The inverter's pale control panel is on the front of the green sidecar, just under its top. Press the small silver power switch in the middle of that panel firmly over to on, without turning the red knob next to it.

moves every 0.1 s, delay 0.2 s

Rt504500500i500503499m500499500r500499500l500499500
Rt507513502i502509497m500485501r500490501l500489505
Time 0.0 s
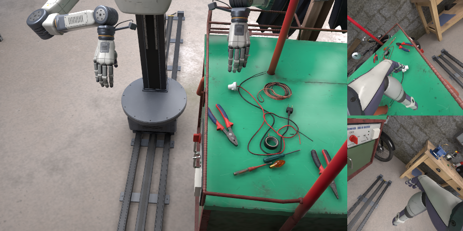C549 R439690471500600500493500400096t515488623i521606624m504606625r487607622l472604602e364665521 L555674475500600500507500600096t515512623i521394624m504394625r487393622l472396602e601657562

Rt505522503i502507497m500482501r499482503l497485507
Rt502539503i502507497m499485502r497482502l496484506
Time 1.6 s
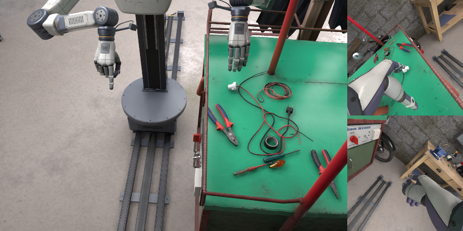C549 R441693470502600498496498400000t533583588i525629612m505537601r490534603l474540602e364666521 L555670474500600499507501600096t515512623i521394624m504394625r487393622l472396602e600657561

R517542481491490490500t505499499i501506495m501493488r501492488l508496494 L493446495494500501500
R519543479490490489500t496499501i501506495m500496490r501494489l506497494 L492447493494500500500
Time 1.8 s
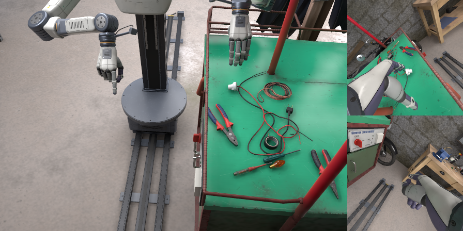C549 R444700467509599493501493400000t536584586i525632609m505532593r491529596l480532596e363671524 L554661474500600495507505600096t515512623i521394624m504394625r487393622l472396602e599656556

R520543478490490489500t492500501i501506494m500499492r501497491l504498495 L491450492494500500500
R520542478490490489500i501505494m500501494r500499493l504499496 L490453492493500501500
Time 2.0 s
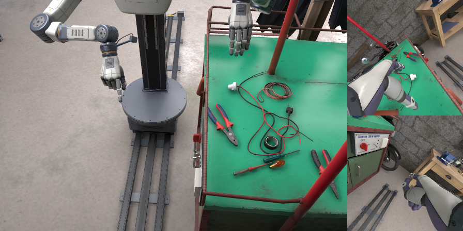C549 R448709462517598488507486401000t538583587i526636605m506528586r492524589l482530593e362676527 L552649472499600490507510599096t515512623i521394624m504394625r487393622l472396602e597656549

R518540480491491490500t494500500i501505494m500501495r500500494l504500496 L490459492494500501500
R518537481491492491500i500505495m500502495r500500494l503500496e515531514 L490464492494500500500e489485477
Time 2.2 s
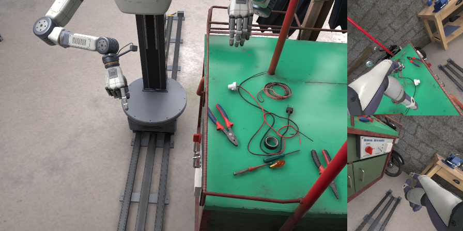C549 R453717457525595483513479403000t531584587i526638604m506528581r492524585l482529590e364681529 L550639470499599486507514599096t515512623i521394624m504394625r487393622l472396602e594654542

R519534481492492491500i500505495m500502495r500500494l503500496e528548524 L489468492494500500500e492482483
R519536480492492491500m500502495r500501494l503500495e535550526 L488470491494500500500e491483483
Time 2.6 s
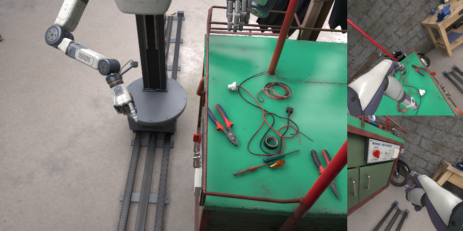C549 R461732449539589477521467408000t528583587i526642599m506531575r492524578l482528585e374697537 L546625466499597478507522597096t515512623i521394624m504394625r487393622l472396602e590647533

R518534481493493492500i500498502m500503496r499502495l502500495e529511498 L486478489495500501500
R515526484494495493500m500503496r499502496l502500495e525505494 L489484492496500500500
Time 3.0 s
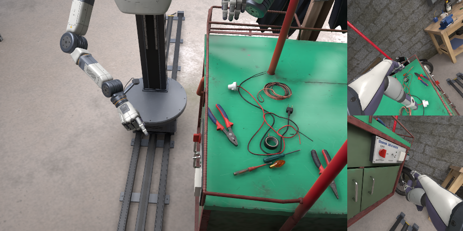C549 R468745442550582473526456414000t528583587i526641600m506534570r492527572l482527580e383701537 L541616462498596472506528596096t515512623i521394624m504394625r487393622l472396602e585644527

R502503498m500504497r500503496l502500495e504500498 L498498499
Rm500504497r500503496l502501495e501501500
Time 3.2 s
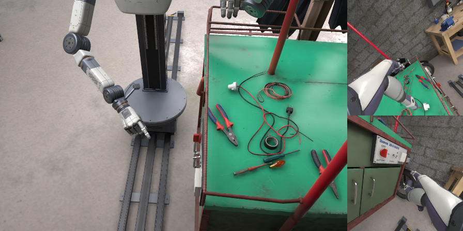C549 R470748440553580472526453416000t528583587i526641600m506536568r491528569l482527578e386701535 L539614461498595470507530595096t515512623i521394624m504394625r487393622l472396602e584642525

R500500500500500500500r500503497l502501495
Rr499503497l501501496
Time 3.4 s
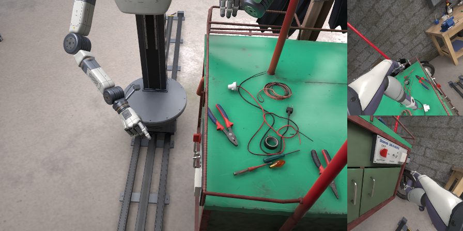C549 R471748440553580471526453416000t528583587i526641600m506538566r491530566l482527575e387701535 L539614461498595469506531595096t515512623i521394624m504394625r487393622l472396602e583642524

Rr499503497l501501496
Rr499503497l501501496 B502500502
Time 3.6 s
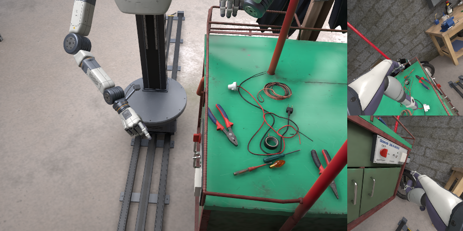C549 R471748440553580471526453416000t528583587i526641600m506540564r491532564l483528572e387701535 L539614461498595469506531595096t515512623i521394624m504394625r487393622l472396602e583642524

Rr499503497l501501496 B511500511
Rr499504497l501501496 B526500526
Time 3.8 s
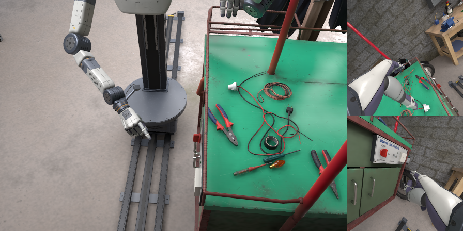C549 R471748440553580471526453416000t528583587i526641600m506540564r491534562l482528570e387701535 L539614461498595469506531595096t515512623i521394624m504394625r487393622l472396602e583642525

Rl500502496 B541499541
Rl500502496 B550498549
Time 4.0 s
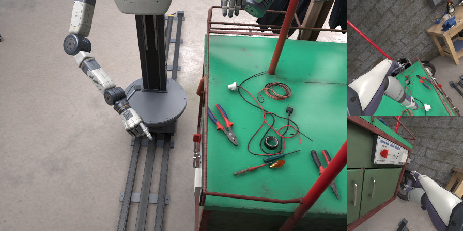C549 R475747436554580473528452417000t528583587i526641600m506540564r490536560l482529567e389701528 L543613461499595469503531595096t515512623i521394624m504394625r487393622l472396602e586642524

Rl500502497 B548497547
Rl500502496 B538496538
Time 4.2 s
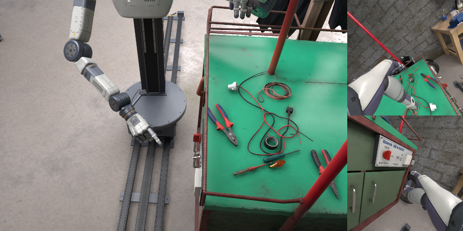C549 R486748426556580477534453419000t528583587i526641600m506540564r490538558l482530564e394701512 L552614455501595469497531595096t515512623i521394624m504394625r487393622l472396602e590642523

B520497521
Rl500502497
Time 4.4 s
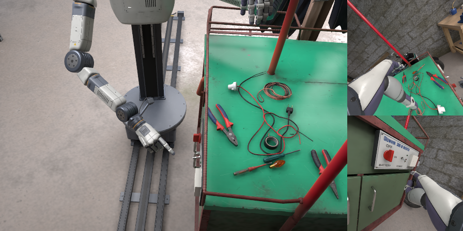C549 R494749420557580480538453421000t528583587i526641600m506540564r490538558l481531563e396701504 L558615451503595470492530595096t515512623i521394624m504394625r487393622l472396602e592642522

Rl500502497
Rl500502497
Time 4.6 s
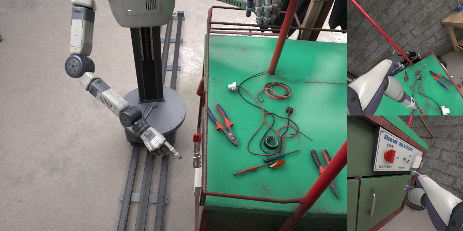C549 R497748417557580482540453422000t528583587i526641600m506540564r490538558l481532560e399701496 L561615450503595470490531595096t515512623i521394624m504394625r487393622l472396602e593642521

Rl500503497
Rl500503497
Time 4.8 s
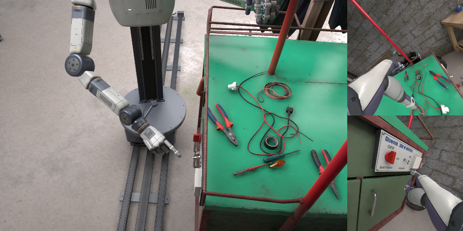C549 R497748418557580481540453422000t528583587i526641600m506540564r490538558l480534559e398701497 L561614452504595469490531595096t515512623i521394624m504394625r487393622l472396602e593642521

Rl500503497
Rl499502498
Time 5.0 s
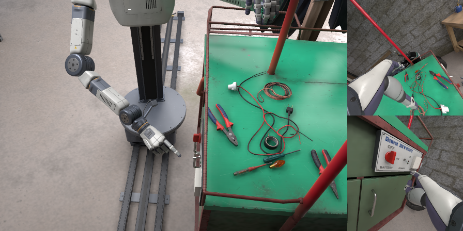C549 R497748418557580481540453422000t528583587i526641600m506540564r490538558l480535557e398701497 L561614451504595469490531595096t515512623i521394624m504394625r487393622l472396602e593642521

hold
hold
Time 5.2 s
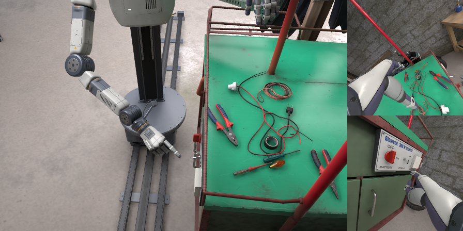C549 R497748418557580481540453422000t528583587i526641600m506540564r490538558l480537555e398701497 L561614451504595469490531595096t515512623i521394624m504394625r487393622l472396602e593642521

R502500499
R510499495
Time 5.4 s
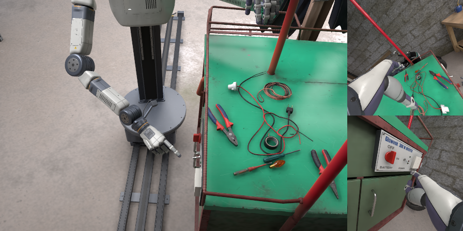C549 R497748418557580481540453422000t528583587i526641600m506540564r490538558l479537555e398701497 L561614451504595469490531595096t515512623i521394624m504394625r487393622l472396602e593642521

R520498490
R525497488
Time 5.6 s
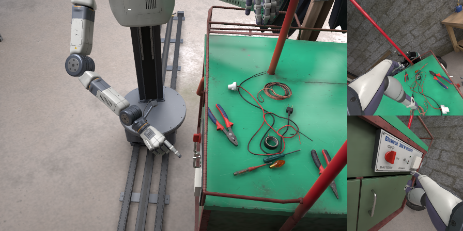C549 R498748417557580481540453421000t528583587i526641600m506540564r490538558l479537555e400701496 L561614451504595469490531595096t515512623i521394624m504394625r487393622l472396602e593642521

R525498487
R524498485
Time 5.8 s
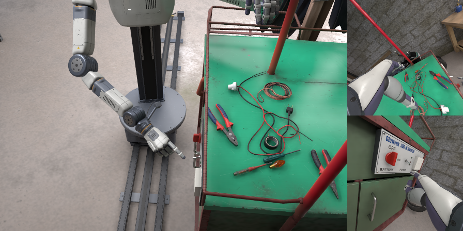C549 R504747415557580481540453422000t528583587i526641600m506540564r490538558l479537555e406699494 L561614451504595469490531595096t515512623i521394624m504394625r487393622l472396602e593642521

R521497484
R514493488
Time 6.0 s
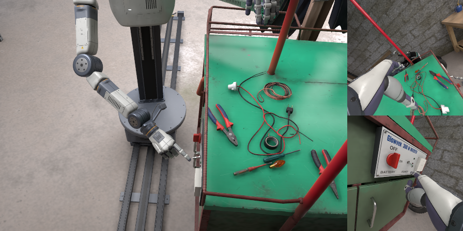C549 R508747413557580481540453422000t528583587i526641600m506540564r490538558l479537555e409698492 L561614451504595469490531595096t515512623i521394624m504394625r487393622l472396602e593642521

R507490493
R502486496
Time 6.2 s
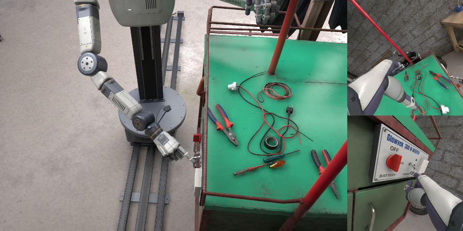C549 R512746409557580481540453422000t528583587i526641600m506540564r490538558l479537555e417692488 L561614451504595469490531595096t515512623i521394624m504394625r487393622l472396602e593642521

R500482497i501502498
R499478497i502506494
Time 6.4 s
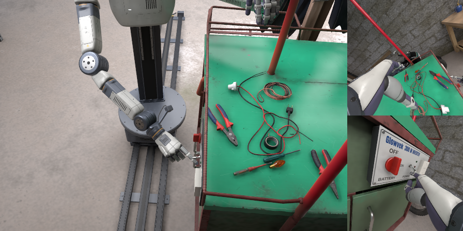C549 R513744409557580482540453421000t528583587i525637604m506540564r490538558l479537555e417692488 L561614451504595469490531595096t515512623i521394624m504394625r487393622l472396602e593642521

R498481498i502507492
R499488499i502504495e495501500
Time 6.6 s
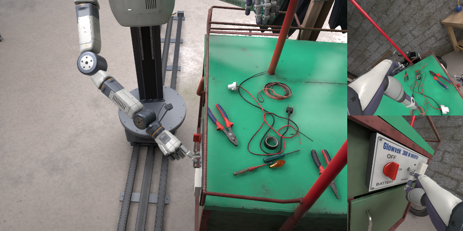C549 R513740408557580481540453421000t528583587i526640602m506540564r490538558l479537555e415691487 L561614451504595469490531595096t515512623i521394624m504394625r487393622l472396602e593642521

hold
Ri506505494
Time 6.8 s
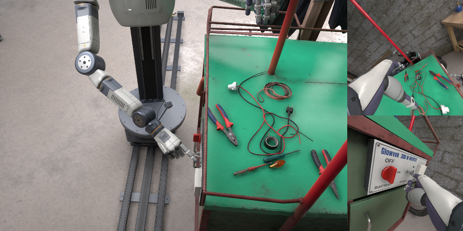C549 R512738407557580482540454421000t528583587i524639602m506540564r490538558l479537555e414691487 L561614451504595470490531595096t515512623i521394624m504394625r487393622l472396602e593642521

Ri508505494
R500496502t497485517i504480514m500498517r500497516l502497511
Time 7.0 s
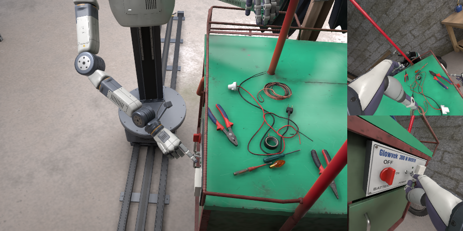C549 R512738407557580482540454421000t528583587i523638604m506540564r490538558l479537555e414691487 L561614451504595470490531595096t515512623i521394624m504394625r487393622l472396602e593642521

R494500506t490438537i497449522m499525553r498519553l501503538
R486507514t488410534i496452522m499560560r496559562l496535553
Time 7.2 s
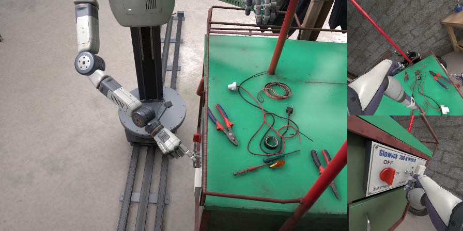C549 R512738407557580482540454420000t528583588i524637604m506540564r490538559l479537555e414691487 L561614451504595470490531595096t515512623i521394624m504394625r487393622l472396602e593642521

R470513521t491427520i495479508m499560541r496566546l488567536
R460510527t495454501i499507499r499549514l493565511
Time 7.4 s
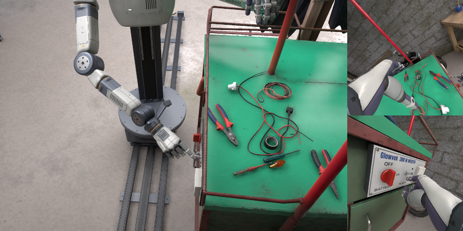C549 R510738410557580481540453421026t521536623i522596626m505558614r488551609l479539592e410694489 L561614451504595469490531595096t515512623i521394624m504394625r487393622l472396602e593642521

R455506529t498481496i500514496m500520499r501519499l502535496
R460502528r501510498l502512495
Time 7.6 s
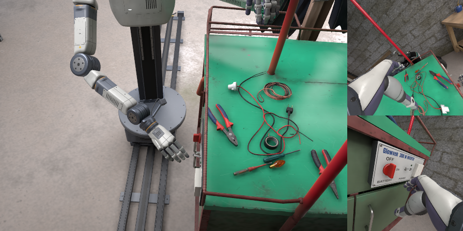C549 R504739413557580481540453422077t517501626i521593628m504593626r486592624l469581610e407696491 L561614451503595469490531595096t515512623i521394624m504394625r487393622l472396602e593642521

R475500518l501504498
R491500507
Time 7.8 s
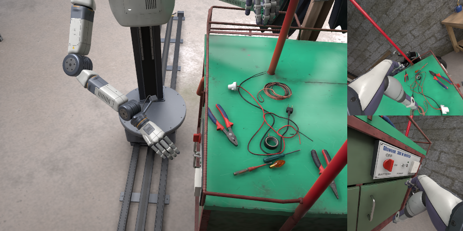C549 R493740421557580481540452422096t516489623i521602625m504604625r487602623l471601604e392702500 L561614451504595469490531595096t515512623i521394624m504394625r487393622l472396602e593642521

hold
hold
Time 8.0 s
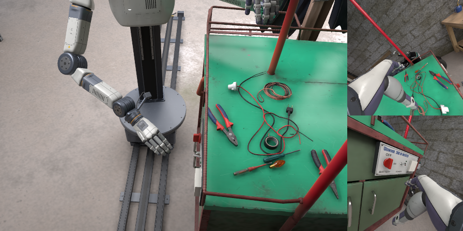C549 R490740423557580481540452422096t515488623i521601626m504606625r487606622l472603603e389702501 L561614451504595469490531595096t515512623i521394624m504394625r487393622l472396602e593642521

hold
hold
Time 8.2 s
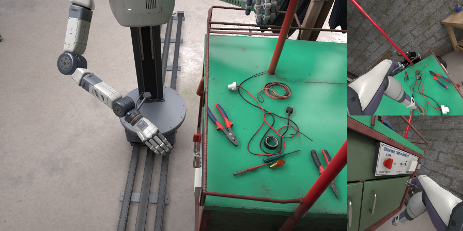C549 R491740423557580481540453422096t515488623i521601626m504606625r487607622l472604602e389702501 L561614451504595469490531595096t515512623i521394624m504394625r487393622l472396602e593642521

hold
hold
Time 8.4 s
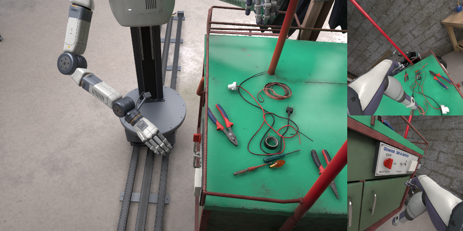C549 R490740423557580481540453422096t515488623i521601626m504606625r487607622l472604602e389702501 L561614451504595469490531595096t515512623i521394624m504394625r487393622l472396602e593642521

hold
hold
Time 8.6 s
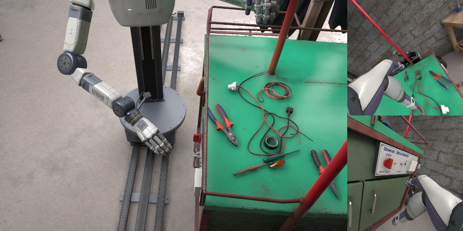C549 R490740423557580481540453422096t515488623i521601626m504606625r487607622l472604602e389702501 L561614451504595469490531595096t515512623i521394624m504394625r487393622l472396602e593642521

hold
hold
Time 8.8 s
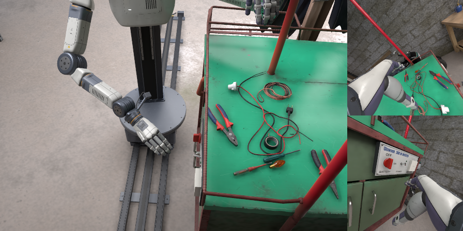C549 R490740423557580481540453422096t515488623i521601626m504606625r487607622l472604602e389702501 L561614451504595469490531595096t515512623i521394624m504394625r487393622l472396602e593642521

hold
hold
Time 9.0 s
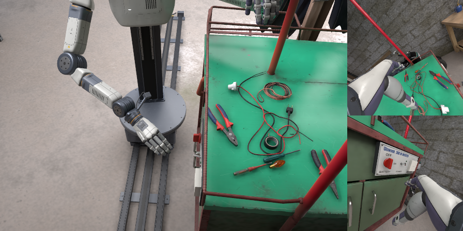C549 R490740423557580481540453422096t515488623i521601626m504606625r487607622l472604602e389702501 L561614451504595469490531595096t515512623i521394624m504394625r487393622l472396602e593642521

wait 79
Ri500503499
hold
hold
hold
hold
hold
hold
hold
hold
hold
hold
hold
hold
hold
hold
hold
hold
hold
hold
hold
hold
hold
hold
hold
hold
hold
hold
hold
hold
hold
hold
hold
hold
hold
hold
hold
hold
hold
hold
hold
hold
hold
hold
hold
hold
hold
hold
hold
hold
hold
hold
hold
hold
hold
hold
hold
hold
hold
hold
hold
hold
hold
hold
hold
hold
done
